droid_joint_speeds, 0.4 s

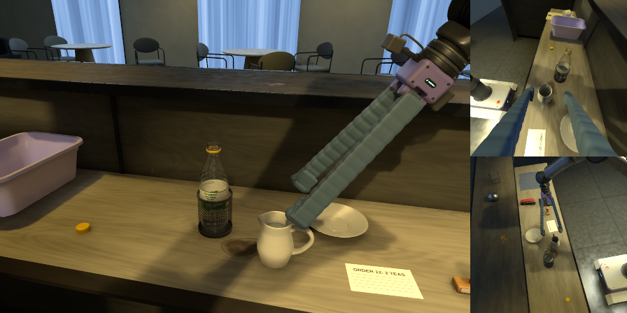R joints 30 60 74 32 69 41, 766 -195 900, -1 58 -81, 100 1 0, 110. Torso joints 235. Camera 185 -188 1219, 90 20 -39, 22 -98 1

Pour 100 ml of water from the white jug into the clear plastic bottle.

[0.21, 0.29, -0.35, 0.10, 0.40, -0.14, 0.42, 0.000]
